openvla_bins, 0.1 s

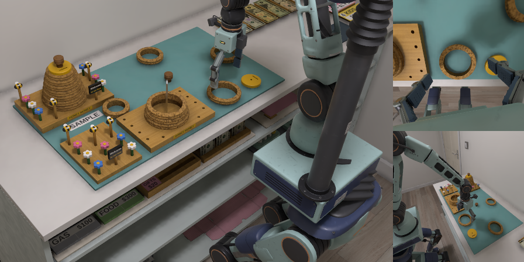R 95 -177 1607, -5 75 66, 54 -53 65, 138. Base. Camera 1021, 5 -74 -67

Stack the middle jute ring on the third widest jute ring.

128 132 132 128 128 128 255 128 128 128
